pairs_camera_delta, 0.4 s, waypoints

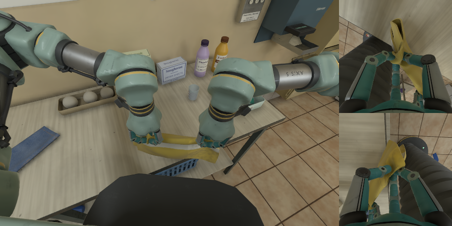R 119 95 470, 0 64 77, -9 76 -64, 3, tips 0 -19 143, 2 -1 146, -7 -2 147. L -65 83 481, 0 64 77, 9 -77 64, 11, tips 0 19 144, 10 -2 144, -9 -4 144. Base. Head 5 50. Camera 1451, 0 -64 -77

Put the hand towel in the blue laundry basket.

R: position x=-2 y=-1 z=+1 rotation rx=+0.3 ry=+0.1 rz=+0.0 grip=+32 thumb thumb_x=+0 thumb_y=+23 thumb_z=-13 index index_x=-34 index_y=-17 index_z=-35 middle middle_x=+39 middle_y=-17 middle_z=-38 | L: position x=-2 y=+0 z=+1 rotation rx=+0.1 ry=+0.0 rz=+0.1 grip=+8 thumb thumb_x=+0 thumb_y=-23 thumb_z=-13 index index_x=-33 index_y=+15 index_z=-29 middle middle_x=+29 middle_y=+15 middle_z=-26 | base forward=-2 left=-5 turn_left=+0.6 | head pan=-0.7 tilt=+0.0
